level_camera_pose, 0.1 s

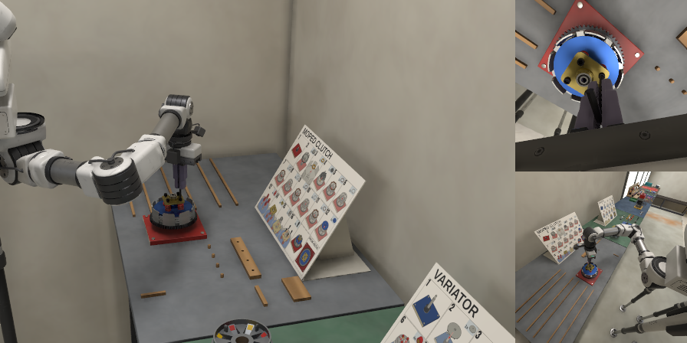R -196 753 1629, 0 100 0, 93 0 -38, 4. Base. Camera 903, 1 40 92, 100 -3 0
R451688657500600500593500462004 B500500500

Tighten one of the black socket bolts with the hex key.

R451688657500600500599500513000
